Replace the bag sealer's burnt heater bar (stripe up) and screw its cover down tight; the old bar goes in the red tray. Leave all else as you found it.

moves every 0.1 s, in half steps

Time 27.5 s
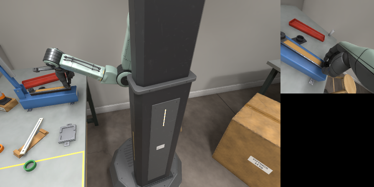C540 R393648449501600500478500598023t520535649i531579650m508576650r487549579e482623432

R499500502500496500500i500496500m500495500
R499500502500492500500i500496500m500500499
R500500500500480500500t500500499i500496500m500501499
R503500499500464500500i500496500
R502500501499444502500i500495500
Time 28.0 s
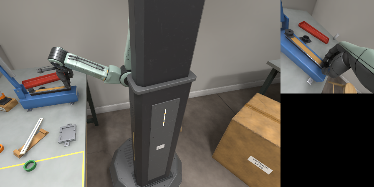C540 R392648449501600500457500590022t520534649i531574650m508576650r487549579e486623433

R502500501499428502500t500505499i499499499m500499499
R502498501499424502500t501514497i498495498m500495498r500500498
R502498501499428502500t501522494i498492497m500491497r500500496
R502498501499430502500t501522494i498489497m500491497
R499498502499432502500r500500497
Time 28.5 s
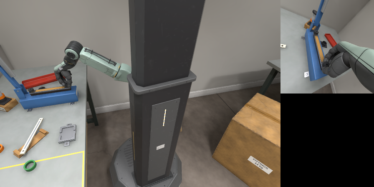C540 R393648449501600500409501542018t520537648i531573650m508575649r487549575e500625435

R499498502499434502500m499491497r500500497
R499496502499436502500r500500497
R499496502500436500500r500500497
R499498502500434500500r500501497
R499496502499432502500
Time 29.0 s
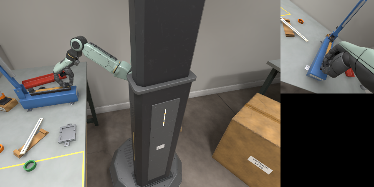C540 R393648449500600500402500481018t520537649i530573650m508574649r487549571e498625437

R499496502499430502500r500501497
R499496502500424500500
R497496501498416499500
R497496501498418499500i499489496m500491496r499501498
R497494501498428499500
